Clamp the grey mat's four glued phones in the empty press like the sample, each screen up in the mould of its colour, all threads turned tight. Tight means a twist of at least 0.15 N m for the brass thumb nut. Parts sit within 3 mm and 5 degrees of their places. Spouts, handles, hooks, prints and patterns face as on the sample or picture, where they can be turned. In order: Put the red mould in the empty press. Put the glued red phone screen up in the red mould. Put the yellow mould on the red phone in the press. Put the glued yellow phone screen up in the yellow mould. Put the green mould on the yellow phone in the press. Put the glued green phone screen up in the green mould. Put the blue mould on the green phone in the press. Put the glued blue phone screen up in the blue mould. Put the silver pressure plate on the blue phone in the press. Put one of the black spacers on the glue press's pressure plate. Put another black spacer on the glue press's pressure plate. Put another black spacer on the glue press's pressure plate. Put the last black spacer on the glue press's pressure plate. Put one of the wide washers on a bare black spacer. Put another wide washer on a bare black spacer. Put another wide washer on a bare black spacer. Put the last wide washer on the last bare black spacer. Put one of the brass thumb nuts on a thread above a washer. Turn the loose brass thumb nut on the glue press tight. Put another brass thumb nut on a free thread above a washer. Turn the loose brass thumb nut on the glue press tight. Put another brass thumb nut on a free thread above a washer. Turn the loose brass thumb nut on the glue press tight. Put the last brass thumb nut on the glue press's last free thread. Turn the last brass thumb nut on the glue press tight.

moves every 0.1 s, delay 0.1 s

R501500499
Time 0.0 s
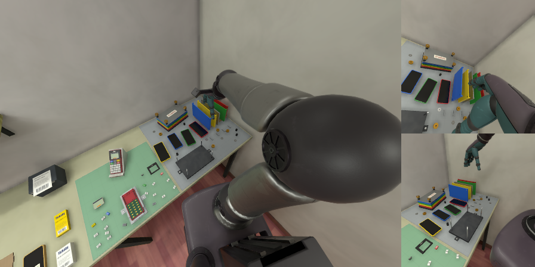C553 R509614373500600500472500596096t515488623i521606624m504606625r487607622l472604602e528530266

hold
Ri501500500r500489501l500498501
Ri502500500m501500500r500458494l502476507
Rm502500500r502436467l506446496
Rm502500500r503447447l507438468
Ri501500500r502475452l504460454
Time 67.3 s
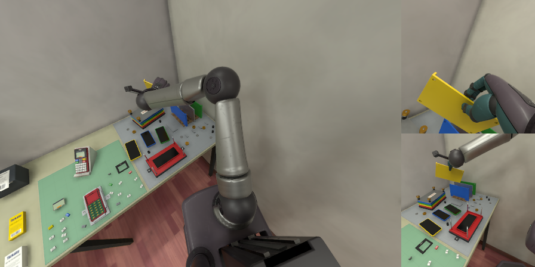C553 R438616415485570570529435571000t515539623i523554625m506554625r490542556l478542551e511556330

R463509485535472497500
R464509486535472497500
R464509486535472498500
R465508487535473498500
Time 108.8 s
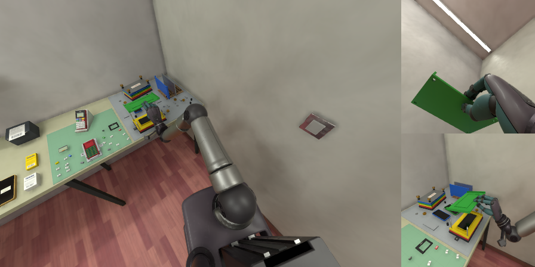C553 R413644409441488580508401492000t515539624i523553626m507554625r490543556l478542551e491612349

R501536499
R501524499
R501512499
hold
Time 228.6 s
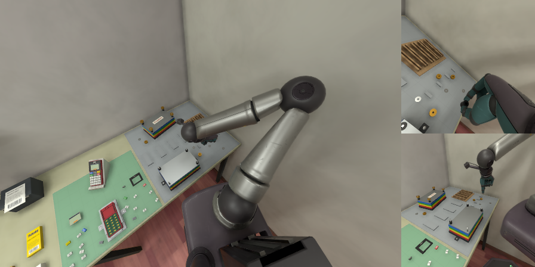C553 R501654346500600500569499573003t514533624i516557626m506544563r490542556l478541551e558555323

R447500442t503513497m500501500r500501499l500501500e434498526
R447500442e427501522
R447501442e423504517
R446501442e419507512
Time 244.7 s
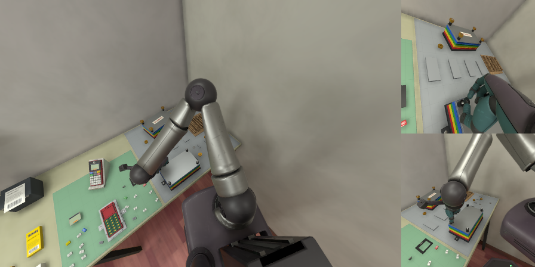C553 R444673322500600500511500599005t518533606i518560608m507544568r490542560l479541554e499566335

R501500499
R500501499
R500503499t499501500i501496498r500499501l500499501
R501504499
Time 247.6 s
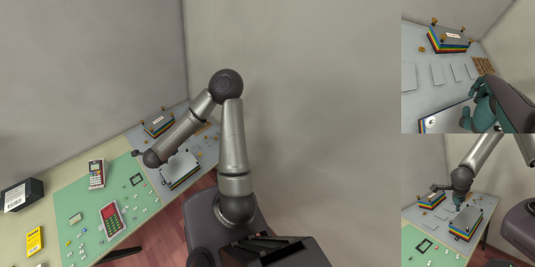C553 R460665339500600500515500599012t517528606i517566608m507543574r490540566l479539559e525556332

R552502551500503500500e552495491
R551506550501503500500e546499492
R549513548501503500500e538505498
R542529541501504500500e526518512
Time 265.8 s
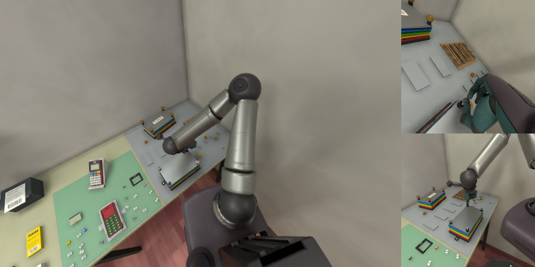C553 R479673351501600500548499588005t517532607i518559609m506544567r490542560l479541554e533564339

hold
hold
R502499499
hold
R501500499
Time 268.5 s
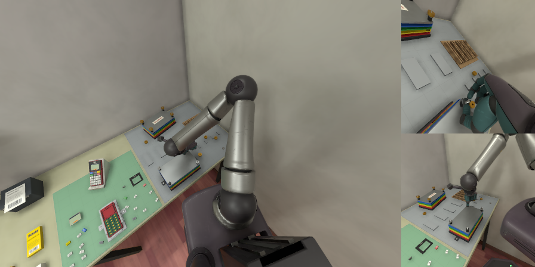C553 R479677351501600500548499588009t518529607i518562608m506544568r490542560l479541554e531567341

R501495499t500499499m500499504r500498503
R501489499500500499500m500499505r500499504
R501481499r500499503l500500502
R502476500m500500502e512485488
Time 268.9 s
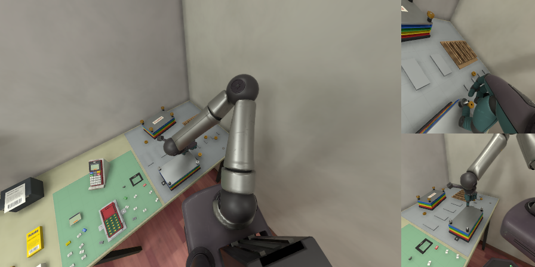C553 R480674351502600500548499588012t518528606i517566608m506543573r490540564l478541557e532564339

R513476502500501500500r500500502
R526480506500503501500l500499501
R544486510500505501500m500500501
R557491513500506501500e546483471
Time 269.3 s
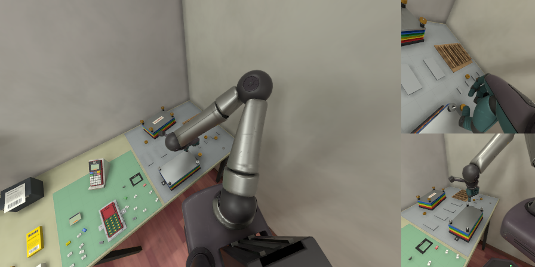C553 R487667353502600500550499586012t518528606i517566608m506543574r490540566l478540558e542558332

R565495516500506500500l501500501e549486468
R568498517500506500500l501500501e547488466
R568500517500506500500e543490464
R568503516500506501500l500499501e539492465
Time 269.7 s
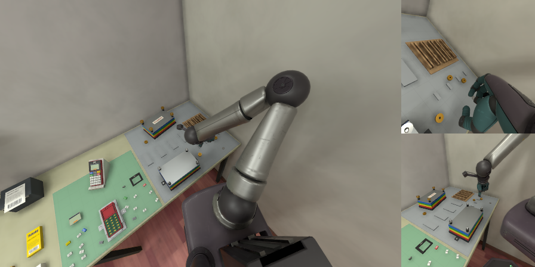C553 R510666359501600500557500582012t518528606i517566608m506543574r490540566l479540559e558553320

R567508515500507500500e535498472
R564515515500507500500e531506482
R552531512500508500500e528521503
R538545509501507501500e524535522
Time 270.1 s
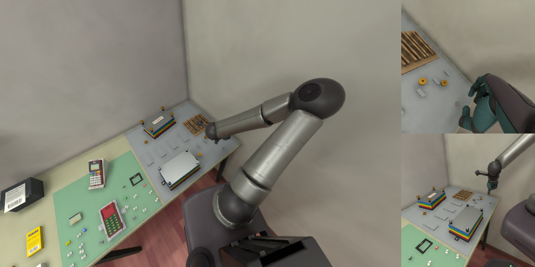C553 R532671365500600499563500577012t518528606i517566608m506543574r490540566l478539560e570555314

R521557504501506500500e518547538
R509559502501505500500e512552543
R502549499e506545536
R500534499500502500500e503533524
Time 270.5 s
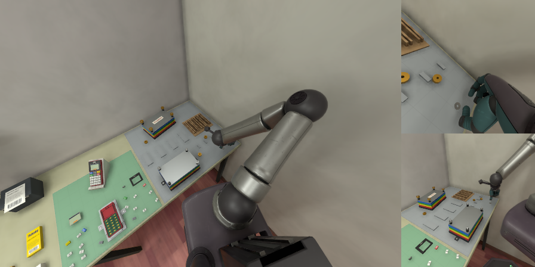C553 R538691366500600500568501573012t518528606i517566608m506543574r490540566l478539560e575572326

R499517498
hold
R500501499
hold
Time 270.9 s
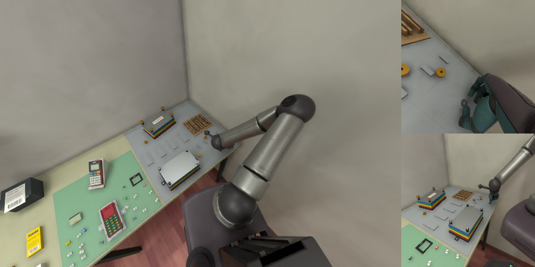C553 R538695366500600499569501573012t518528606i517566608m506543574r490540566l478539560e575576329

hold
hold
hold
hold
R499499499
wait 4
R501504498
R502508498
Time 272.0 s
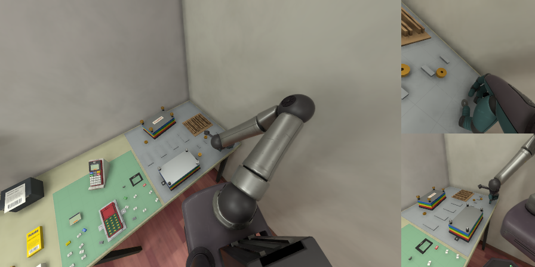C553 R538696366500600499569501573012t518528606i517566608m506543574r490540566l478539560e575576330

R502510499
R501508499
hold
R500502499
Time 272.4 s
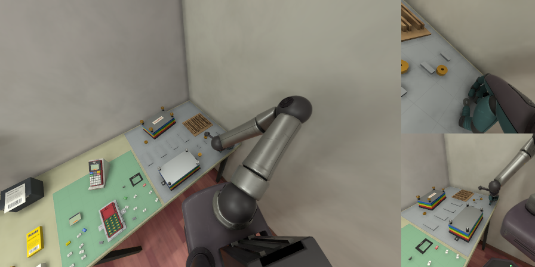C553 R538699366500600499569501573012t518528606i517566608m506543574r490540566l478539560e575579331

hold
hold
Rt500505500i501495500
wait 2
Ri500496501
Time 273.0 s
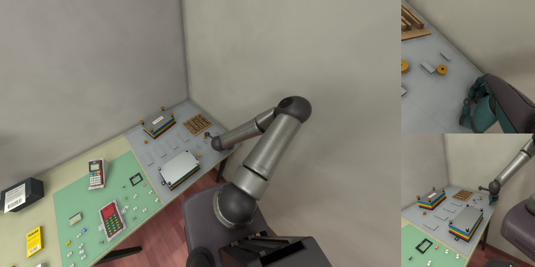C553 R538699366500600500569501573006t518532606i518562607m506543574r490540566l478539560e575579331

Rt500501500i500496501
Rt500498500i500498500
Rt500500499i500499499m500500499l501500499
Rt500502498i500498498m500500497r500500497l501500497
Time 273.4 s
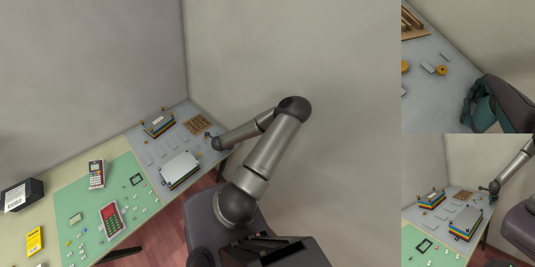C553 R538699366500600500569500573005t518531607i518560608m506543574r490540566l478539560e575579331

Rt500504498i500496498
Rm500500497r500500497
Ri501496499m500500497r500500497l501500497
Rm500500497
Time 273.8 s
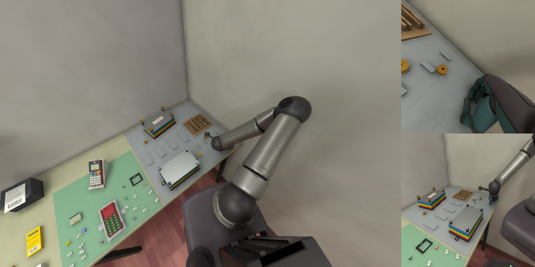C553 R538699366500600500569501573005t518532606i518560607m506543571r490540563l479539557e575579331

Rm500500497r500500497
Rm500500497r500500497l500501498
R500498499
R500495499m500501498r500501498
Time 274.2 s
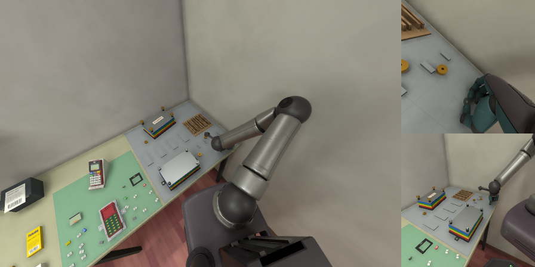C553 R538699366500600500569501573005t518532606i519560607m506543567r490540560l479540554e575579331

R500483499
R500464499i500495498m500501498l500501499
R498446497e493452467
R493434494r499501499e488443456
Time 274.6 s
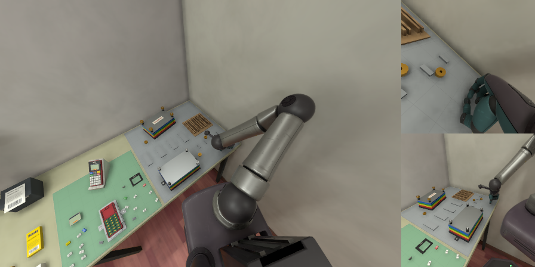C553 R538691366500600500569501572005t518532606i518560608m506544565r490541558l479540553e574569325

R482437484e482447458
R466449471e474457470
R452466459e469471489
R445481453e465484507
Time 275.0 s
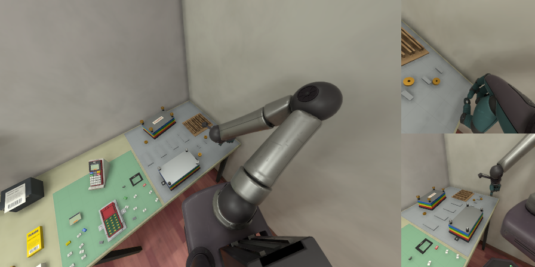C553 R530670360500600500569500572005t518532606i518560608m506544564r490541558l478541552e566553314

R442491450e461495522
R441497449e455503532
R441500449e447508537
R441500448e439512537
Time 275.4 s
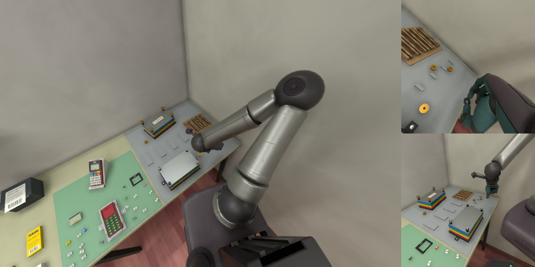C553 R510667343500600500569500573005t518532606i518560608m506544564r490541558l478541552e551552323

R440500448e431515534
R440500448e425518528
R440501448e421519521
R440501448e419520513
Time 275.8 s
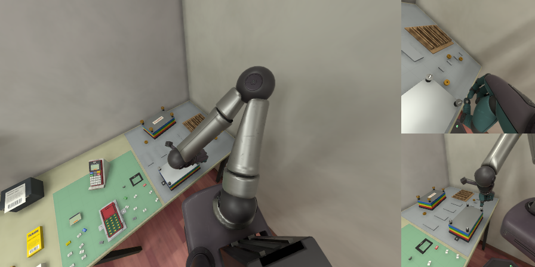C553 R489667325500600500569500573005t518532606i518560608m506544564r490541558l478541552e525557333

R441501448e420521504
R442501449e422522496
R452505457e435521493
R469512471t500502499r500501500
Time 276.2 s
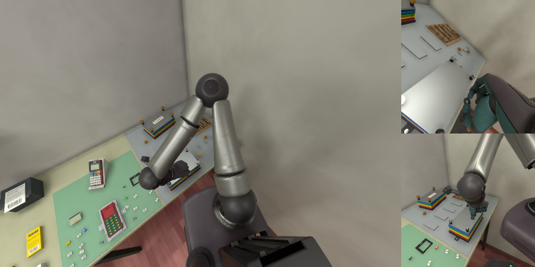C553 R468667307500600500569500573005t518532606i518560608m506544564r490541558l478541552e498564333

R486513486i501495497
R496509495
Rt500501499i501497498m500500502r500500501l500500501
hold
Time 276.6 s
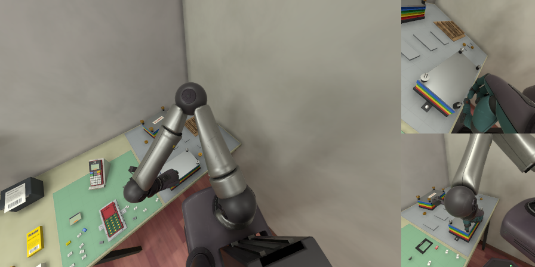C553 R462671302500600500569500573005t518532607i518560608m506544564r490542558l478541552e491568333

Rt499501499m500500503r500499502l501499502
hold
hold
hold
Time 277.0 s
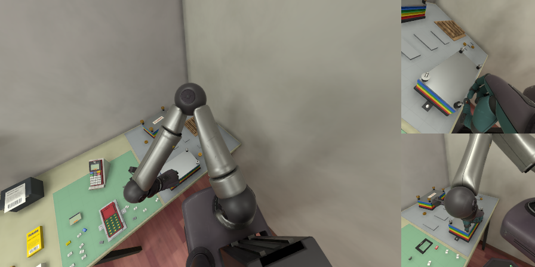C553 R462671302500600500569501573005t517532607i519560607m506544567r490541560l479540554e491568333

R502499500
hold
hold
hold
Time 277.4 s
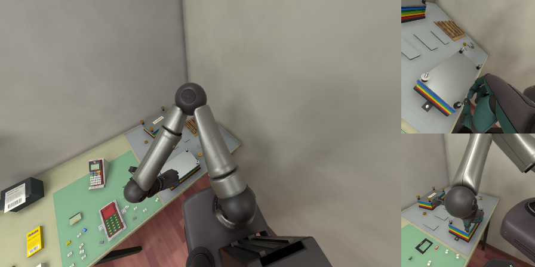C553 R462671302500600499569501573005t517532607i519560607m506544567r490541560l479540554e492568333

R499500499
R497501500
R496503500
R496504500
R497504500
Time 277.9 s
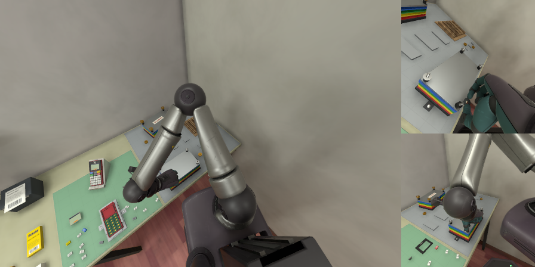C553 R460672302500600500569501573005t517532607i519560607m506544567r490541560l479540554e490569333

R499503499
hold
hold
hold
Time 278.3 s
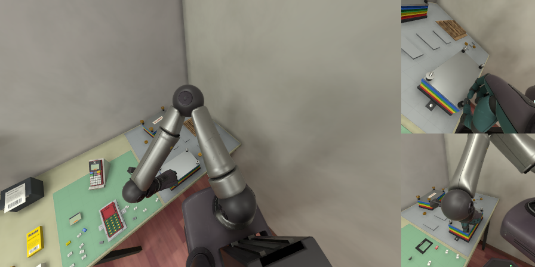C553 R460673302500600499569501573005t517532607i519560607m506544567r490541560l479540554e489570333

hold
R501500500
R501501500t501502498
R502503500
R502505499
R502506499
